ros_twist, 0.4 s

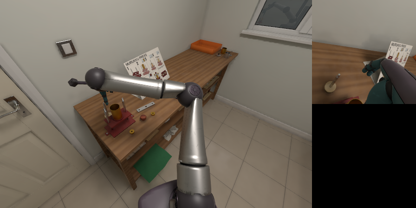R 590 252 224, 14 6 -99, 98 -12 13, 82, tips 15 -2 125, 24 96 125, 7 95 125, -10 40 66, -22 39 59. Base. Camera 22 132 650, 71 -19 -68, -26 -97 0

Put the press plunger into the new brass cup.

twist: {linear: {x: 0.114, y: 0.091, z: -0.126}, angular: {x: -0.15, y: 0.19, z: 0.41}}
gripper: {position: 0.083}
thumb: {thumb_x: 0.000, thumb_y: 0.000, thumb_z: 0.000}
index: {index_x: 0.000, index_y: 0.000, index_z: 0.000}
middle: {middle_x: 0.000, middle_y: 0.000, middle_z: 0.000}
ring: {ring_x: 0.000, ring_y: 0.000, ring_z: 0.000}
little: {little_x: 0.000, little_y: 0.000, little_z: 0.000}
cmd_vel: {linear: {x: 0.000, y: 0.000}, angular: {z: 0.000}}
